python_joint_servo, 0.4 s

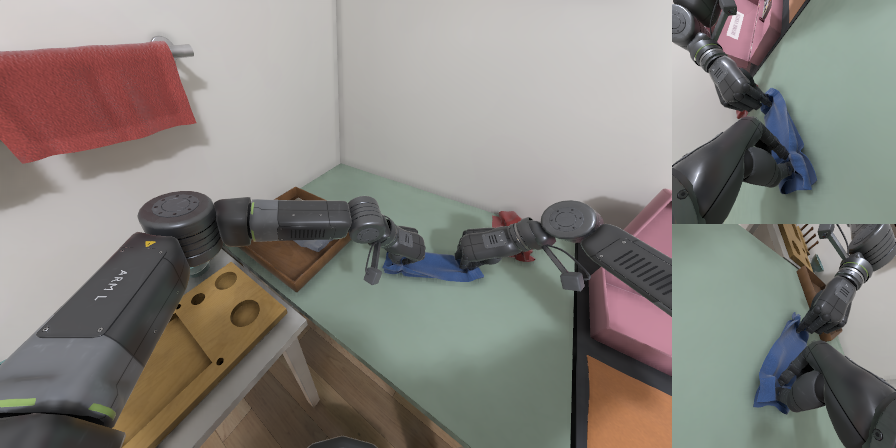R joints 79 50 -68 83 105 -65 -77, 581 -216 797, 30 3 -95, -9 100 0, 0, tips 14 36 125, 17 50 125, 7 45 63, -10 43 56, -22 42 51. L joints 98 19 -98 89 76 -40 -16, 568 -60 796, 37 3 -93, -10 100 0, 0, tips 14 -38 125, 16 -53 126, 7 -45 63, -10 -43 56, -22 -42 51. Torso joints 175. Base. Head 12 32. Camera 170 17 1263, 73 17 -66, 20 -98 -4
right.servo_j([1.382, 0.865, -1.186, 1.451, 1.836, -1.136, -1.335])
right.gripper.move(0.000)
right.move_thumb(0.014, 0.036, 0.125)
right.move_index(0.017, 0.050, 0.125)
right.move_middle(0.007, 0.045, 0.063)
right.move_ring(-0.010, 0.043, 0.056)
right.move_little(-0.022, 0.042, 0.051)
left.servo_j([1.712, 0.336, -1.716, 1.548, 1.331, -0.696, -0.276])
left.gripper.move(0.000)
left.move_thumb(0.014, -0.038, 0.125)
left.move_index(0.016, -0.053, 0.126)
left.move_middle(0.007, -0.045, 0.063)
left.move_ring(-0.010, -0.043, 0.056)
left.move_little(-0.022, -0.042, 0.051)
torso.move(0.175)
base.move(0.000, 0.000, 0.000)
head.move(0.202, 0.550)

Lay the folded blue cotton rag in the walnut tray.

right.servo_j([1.408, 0.867, -1.175, 1.459, 1.840, -1.164, -1.311])
right.move_thumb(0.018, 0.064, 0.113)
right.move_index(0.022, 0.024, 0.112)
right.move_middle(0.007, 0.044, 0.063)
right.move_ring(-0.010, 0.042, 0.057)
right.move_little(-0.021, 0.041, 0.052)
left.servo_j([1.740, 0.340, -1.700, 1.558, 1.362, -0.721, -0.283])
left.move_thumb(0.018, -0.065, 0.113)
left.move_index(0.021, -0.026, 0.113)
left.move_middle(0.007, -0.045, 0.064)
left.move_ring(-0.011, -0.043, 0.057)
